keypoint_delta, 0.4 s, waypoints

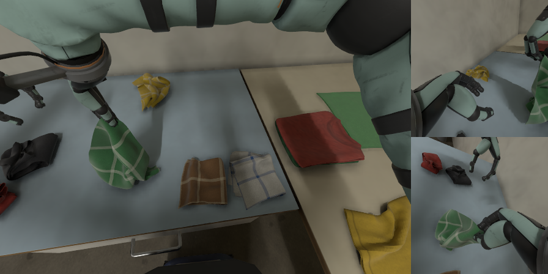R -164 240 197, 22 96 -20, -66 30 69, 0, tips 12 40 101, 17 45 104, 4 45 104. L -348 254 235, 48 86 -15, -29 0 -96, 36, tips 13 -15 105, 18 -63 105, 4 -64 105. Base. Head -5 38. Camera 566, 2 82 58, 100 -3 0

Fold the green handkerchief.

R518437507473509510472506522t505522486i499484491m500492496 L500500500499500496501500504t500500500i500500500m500500500 B500500500
